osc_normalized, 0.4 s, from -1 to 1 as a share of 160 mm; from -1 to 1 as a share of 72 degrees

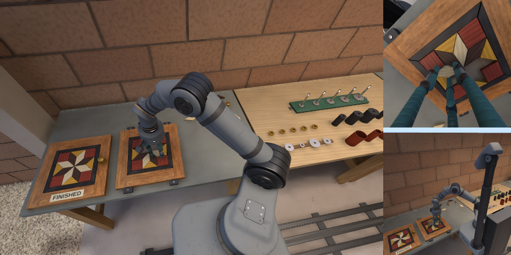R 454 247 36, 0 1 -100, -13 99 1, 41. Base. Head -10 52. Camera 14 156 768, 61 -11 -79, -17 -99 0

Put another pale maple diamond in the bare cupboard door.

[0.000, -0.001, -0.005, -0.001, -0.002, 0.000, 0.20, 0.000, 0.000, 0.000, 0.000, 0.000]
